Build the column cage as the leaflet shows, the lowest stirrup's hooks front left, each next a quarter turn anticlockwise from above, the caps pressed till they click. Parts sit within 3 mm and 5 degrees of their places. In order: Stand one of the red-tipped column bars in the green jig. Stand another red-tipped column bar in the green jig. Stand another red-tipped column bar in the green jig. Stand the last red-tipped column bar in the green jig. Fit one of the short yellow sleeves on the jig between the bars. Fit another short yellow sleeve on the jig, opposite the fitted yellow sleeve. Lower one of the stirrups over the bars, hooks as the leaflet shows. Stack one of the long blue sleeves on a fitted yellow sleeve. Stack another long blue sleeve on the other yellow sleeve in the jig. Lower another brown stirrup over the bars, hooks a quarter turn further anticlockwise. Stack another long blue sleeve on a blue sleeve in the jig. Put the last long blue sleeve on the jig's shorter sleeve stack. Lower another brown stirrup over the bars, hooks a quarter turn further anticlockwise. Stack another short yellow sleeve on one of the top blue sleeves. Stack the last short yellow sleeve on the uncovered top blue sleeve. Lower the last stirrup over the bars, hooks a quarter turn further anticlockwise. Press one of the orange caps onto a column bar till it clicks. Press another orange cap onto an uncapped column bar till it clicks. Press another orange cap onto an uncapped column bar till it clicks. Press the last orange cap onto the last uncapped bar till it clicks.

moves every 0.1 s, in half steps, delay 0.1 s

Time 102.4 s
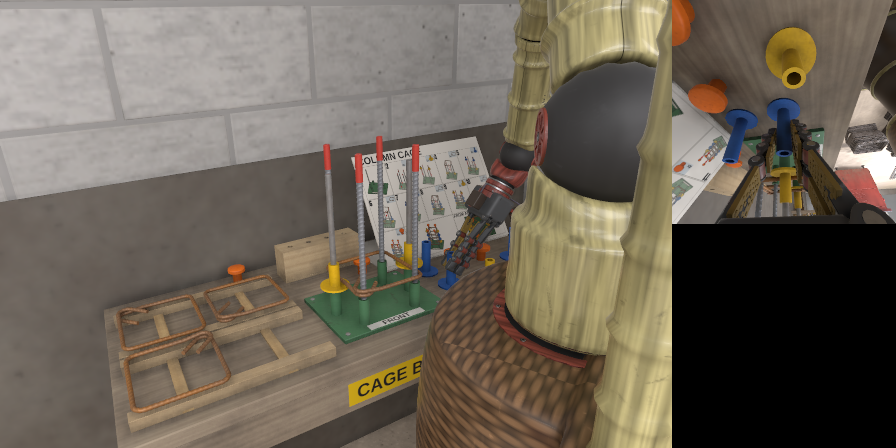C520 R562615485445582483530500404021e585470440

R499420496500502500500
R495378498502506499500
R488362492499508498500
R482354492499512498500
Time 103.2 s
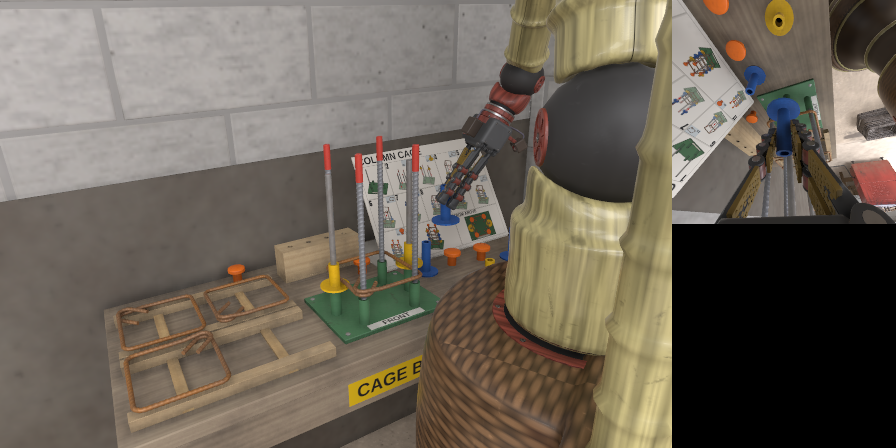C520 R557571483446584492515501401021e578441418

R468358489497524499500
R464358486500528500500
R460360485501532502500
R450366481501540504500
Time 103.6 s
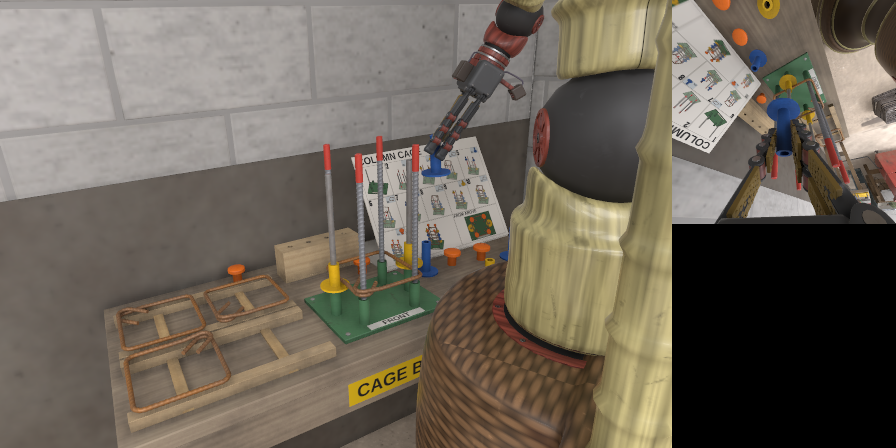C520 R550544481446584502496501400021e571425399

R441382480500544504500
R443438479500544506500
R453494484501536508500e484486453
R472536489500522506500e493498494
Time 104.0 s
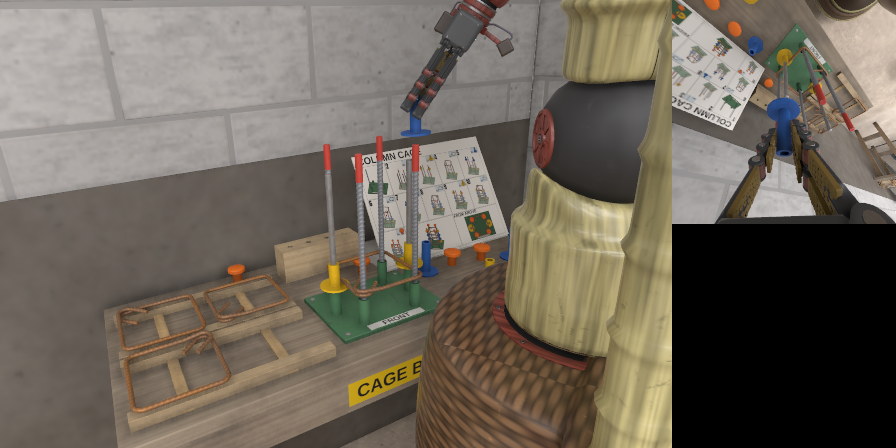C520 R538526477448583519468501405021e565416376

R492540497e498504511
R501526497e499506515
R503508497e500504506
Re499498503
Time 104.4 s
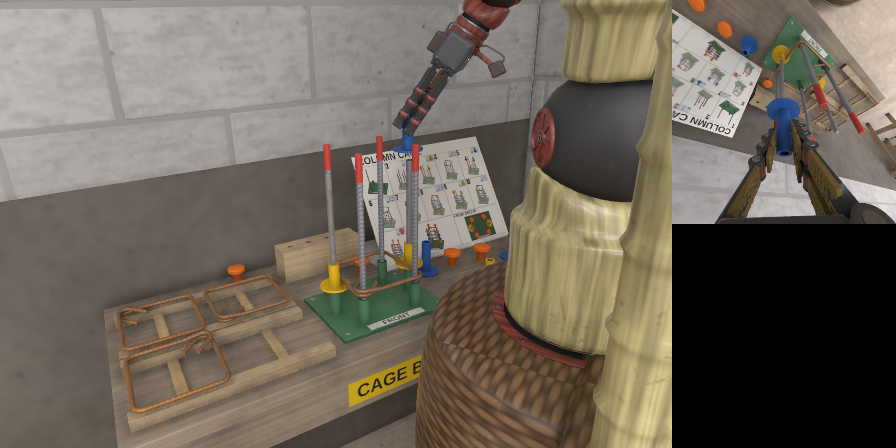C520 R536533477447582522461500408021e564416376

hold
hold
R502512499
R504524500
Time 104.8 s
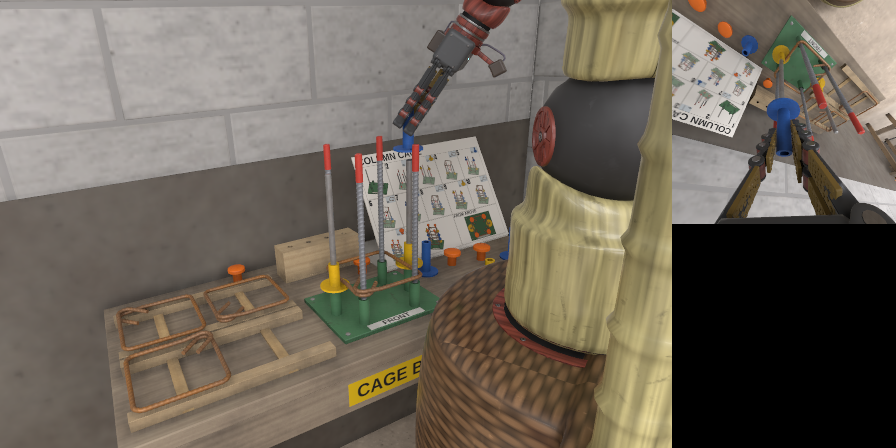C520 R536533477447582522462500408021e564416376

R506528498
R503522497
R502526495
R500536496
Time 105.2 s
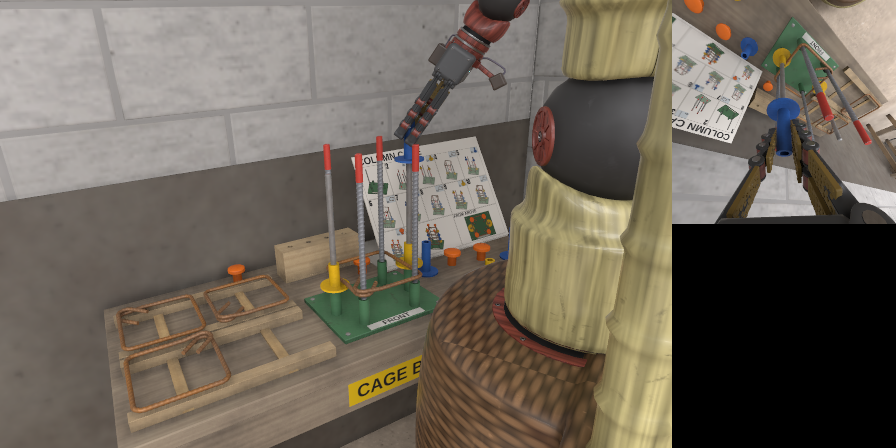C520 R537539477447582522462500408021e565417379

R500556496
R500574496
R500590496
R501598497
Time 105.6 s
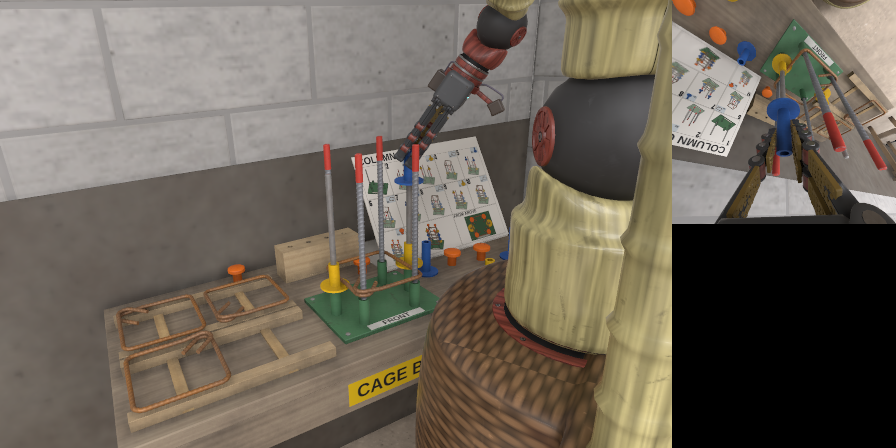C520 R537552477447582522462500408021e566421386

R502602495
R502600495e505548569
R502588495e505546562
R502574495e504542554
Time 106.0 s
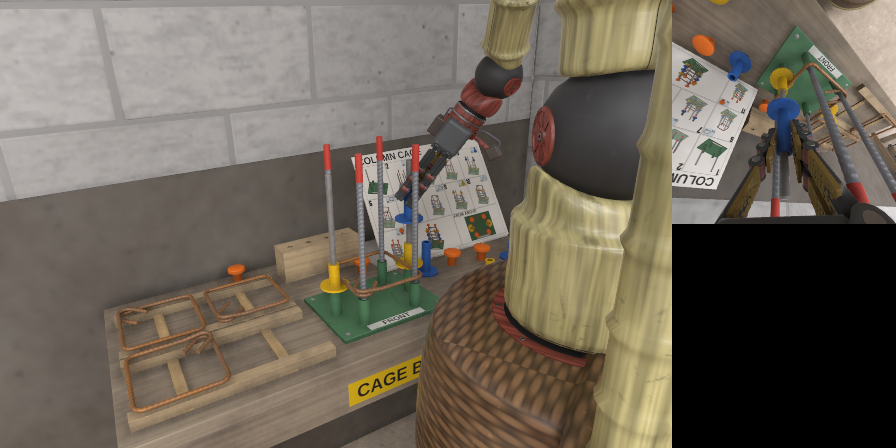C520 R537573477447582522462500408021e567430399

R500554496
R500536496
R500514496
R502502495
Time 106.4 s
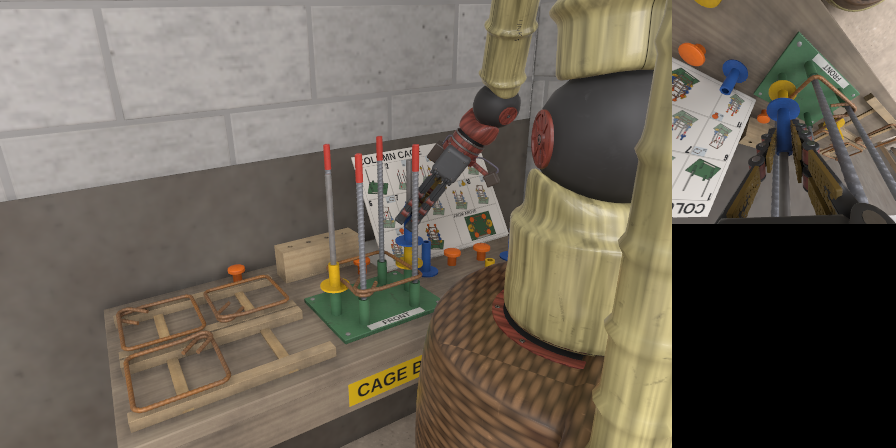C520 R537584477447582522462500408021e568437407

hold
hold
R500498496500500500517
hold
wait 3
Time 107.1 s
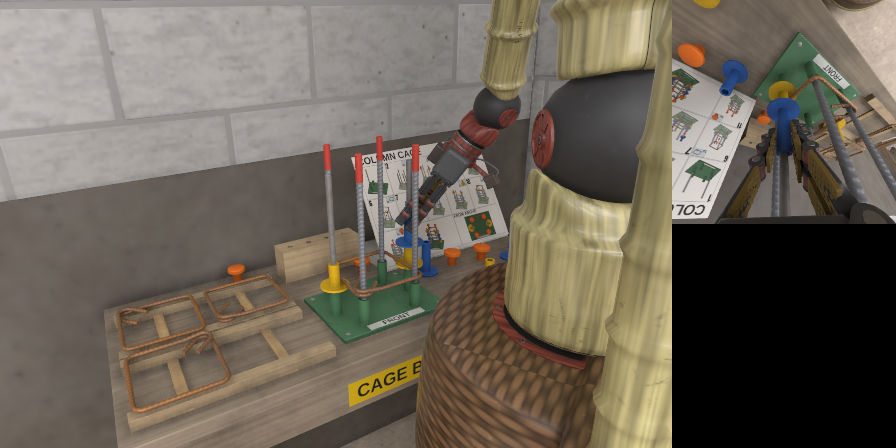C520 R537584477447582522461500408021e568437408

hold
hold
hold
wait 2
R528478485
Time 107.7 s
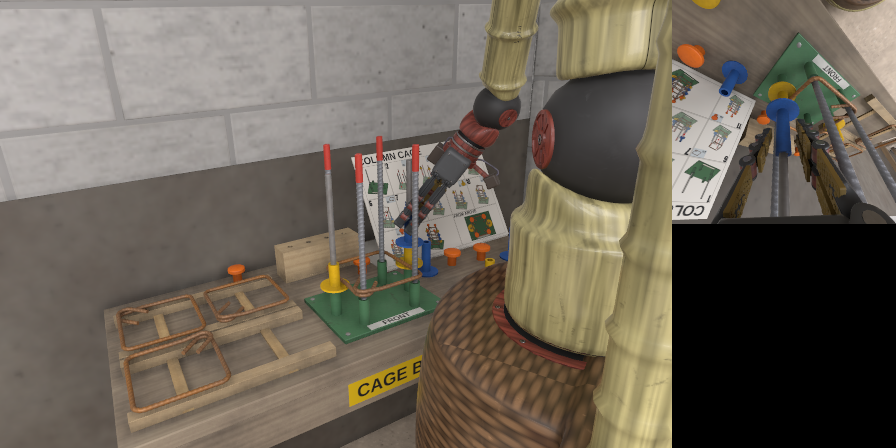C520 R537584477447582522461500408038e568437408

R559458475
R588444483500504500500
R592452505500508500500
R563484557500514500500
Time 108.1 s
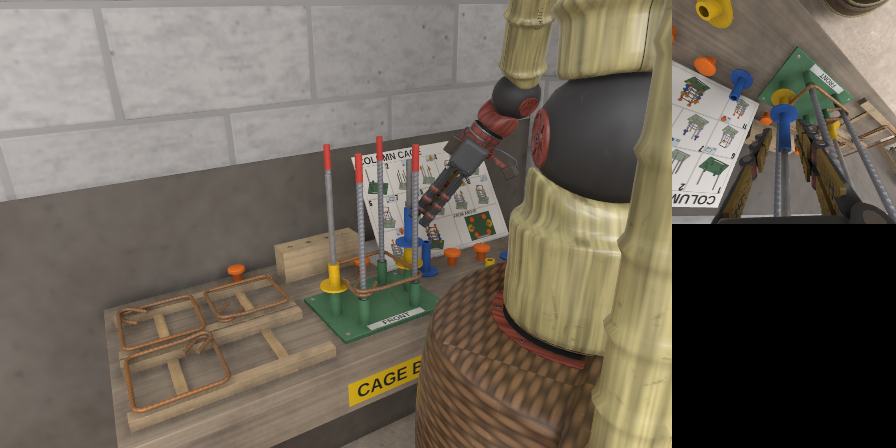C520 R546578474447582523461500408038e572433402

R521524599498516501500
R488558618497518499500
R480574609499516498500
R482580576502514499500
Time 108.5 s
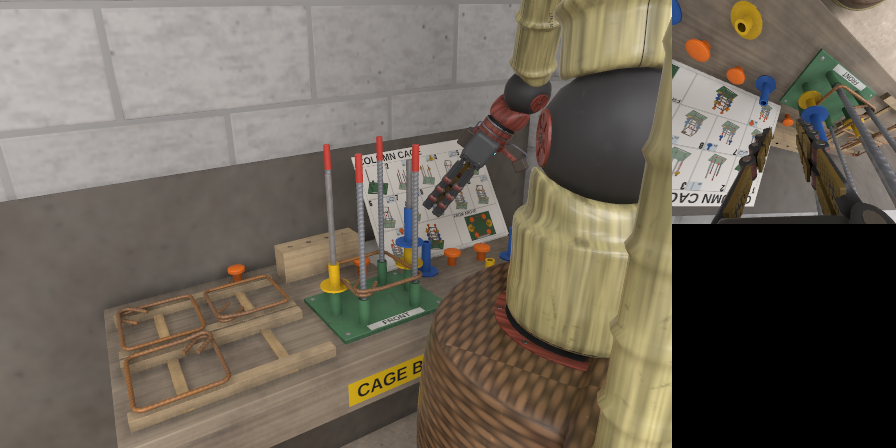C520 R554580490449582527452499412038e575439412

R491578544504510500500
R497564520
R500548506
R501526502502502499500
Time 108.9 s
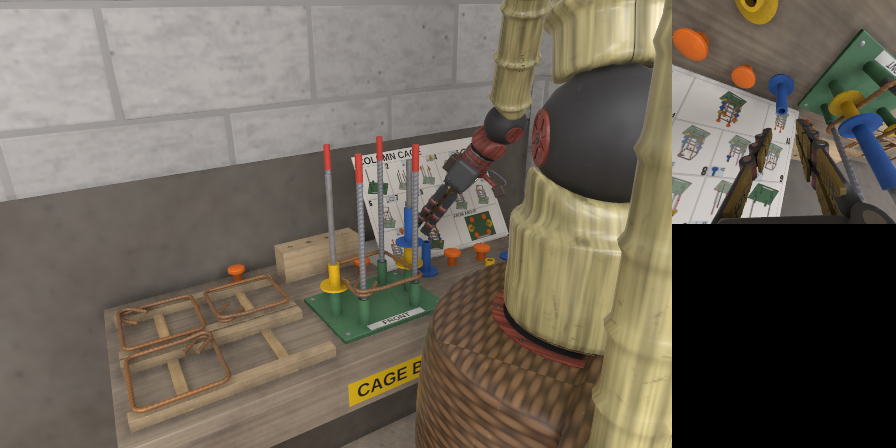C520 R551596502451582530446499416038e575452424

hold
hold
R500496496
hold
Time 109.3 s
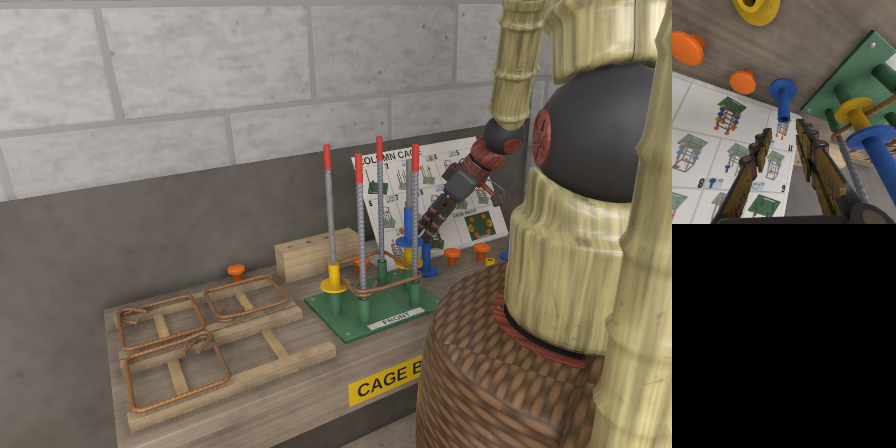C520 R551600502452582531446500416038e575454426

R500508496
R499530496
R499550496e503540531
R499556498e505544535
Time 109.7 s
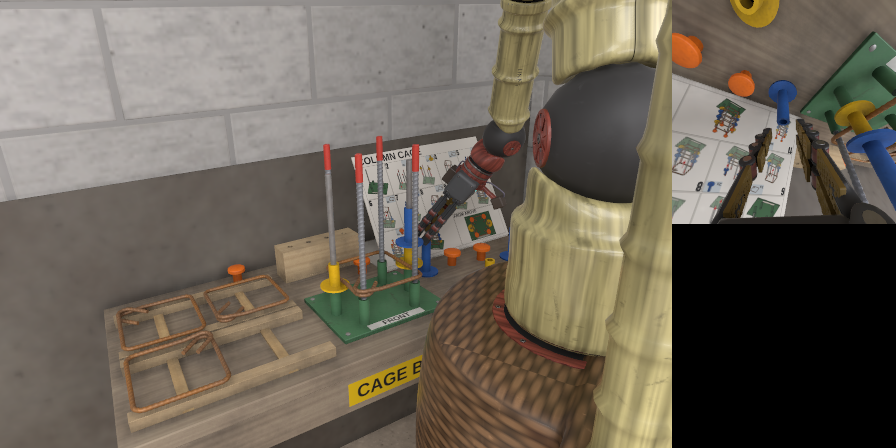C520 R551603502452582531446500416038e575456427

R502548499500500500462
R500538496
R501520497502500499500
R500508496
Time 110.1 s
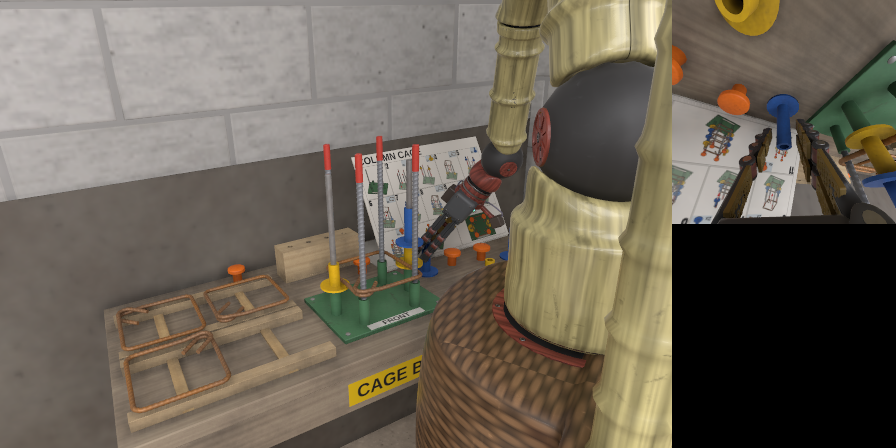C520 R551612502451582531446499416038e576464432

hold
hold
hold
hold
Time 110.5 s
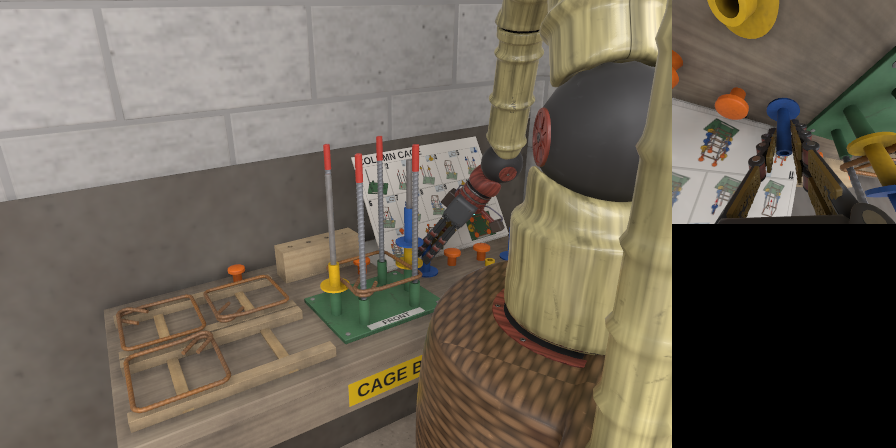C520 R551615502452582531446500416020e576465432

R501458497
R500418496
R500376500
R498362494
